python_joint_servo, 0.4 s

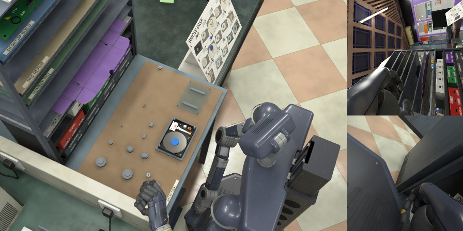R joints 0 24 -112 55 -11 -18 46, 204 123 252, 8 -1 -100, 16 99 0, 0, tips 18 34 107, 19 56 109, 6 43 69, -10 40 61, -21 40 56. L joints 89 86 -19 96 131 -64 -62, 367 335 1163, 95 -20 -24, 2 80 -60, 10, tips 17 -29 106, 18 -65 107, 6 -43 74, -10 -40 66, -21 -39 60. Torso joints 292. Base. Camera 129 654 2359, 18 -45 -88, -91 -42 3
right.servo_j([-0.005, 0.415, -1.949, 0.959, -0.191, -0.313, 0.806])
right.gripper.move(0.000)
right.move_thumb(0.018, 0.034, 0.107)
right.move_index(0.019, 0.056, 0.109)
right.move_middle(0.006, 0.043, 0.069)
right.move_ring(-0.010, 0.040, 0.061)
right.move_little(-0.021, 0.040, 0.056)
left.servo_j([1.550, 1.507, -0.332, 1.673, 2.290, -1.124, -1.081])
left.gripper.move(0.010)
left.move_thumb(0.017, -0.029, 0.106)
left.move_index(0.018, -0.065, 0.107)
left.move_middle(0.006, -0.043, 0.074)
left.move_ring(-0.010, -0.040, 0.066)
left.move_little(-0.021, -0.039, 0.060)
torso.move(0.292)
base.move(0.000, 0.000, 0.000)

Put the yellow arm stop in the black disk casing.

right.servo_j([0.002, 0.421, -1.960, 0.972, -0.182, -0.322, 0.804])
right.move_thumb(0.018, 0.039, 0.105)
right.move_index(0.020, 0.051, 0.106)
right.move_middle(0.006, 0.043, 0.066)
right.move_ring(-0.010, 0.041, 0.058)
right.move_little(-0.021, 0.040, 0.054)
left.move_index(0.017, -0.064, 0.107)
left.move_little(-0.021, -0.039, 0.059)
